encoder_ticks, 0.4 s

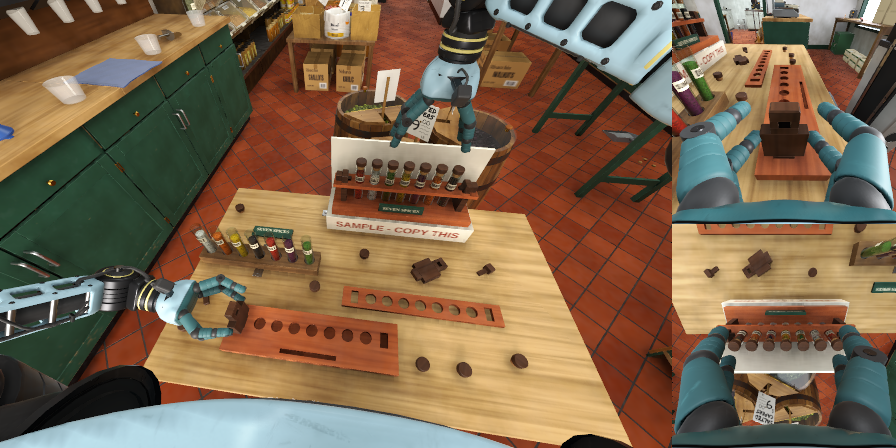R joints 116 19 -104 62 -66 98 132, 557 -118 326, 0 0 -100, 0 100 0, 112, tips 19 -66 131, 19 66 131, -19 66 131, -19 -66 131. L joints 76 97 -125 112 -17 63 137, 257 244 86, 0 -96 -28, -100 0 0, 69, tips 19 43 131, 19 -43 131, -19 -33 132, -19 34 132. Torso joints 696. Base. Head 7 52. Camera 127 11 588, 60 7 -79, 12 -99 0
3371,2263,867,2753,1298,3158,3546,112,19,-66,131,19,66,131,-19,66,131,-19,-66,131,2912,3154,625,3321,1859,2761,3606,69,19,43,131,19,-43,131,-19,-33,132,-19,34,132,696,0,0,2048,2128,2643

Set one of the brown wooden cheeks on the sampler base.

3371,2263,867,2753,1298,3158,3547,112,19,-66,131,19,66,131,-19,66,131,-19,-66,131,2908,3147,619,3313,1866,2759,3587,69,19,43,131,19,-43,132,-19,-21,130,-19,23,130,696,0,0,2048,2128,2643
